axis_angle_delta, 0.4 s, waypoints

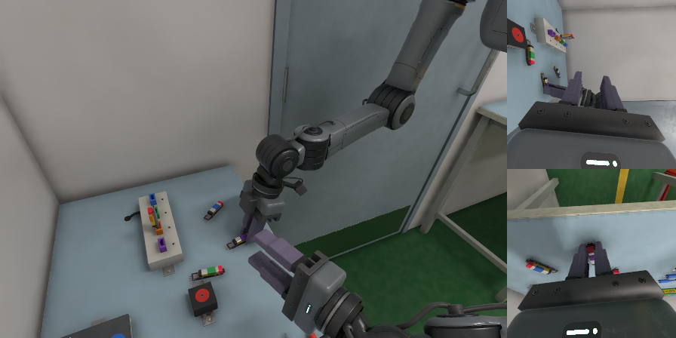R 571 -164 17, 29 3 -96, -8 100 0, 16. L 626 -9 174, 31 -95 0, -20 -6 98, 36. Base. Camera 767 232 547, -36 -71 -61, -90 44 2

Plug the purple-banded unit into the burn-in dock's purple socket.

right position: 2.3 5.0 11.9; rotation: 0.15 -0.63 0.76 11.6; gripper: 1.0
base: 0.0 0.0 0.0
